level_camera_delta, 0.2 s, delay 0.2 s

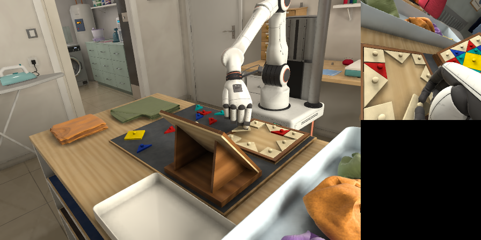R 209 471 942, 1 100 0, -5 0 -100, 2, tips 24 48 155, 26 78 157, 9 63 94, -14 59 84, -30 58 76. Base. Camera 510, -4 40 92, 99 10 0

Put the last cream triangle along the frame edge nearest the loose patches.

R498515501500500500499t500503499i500498499m500500500r500500500l501500500 B500500500
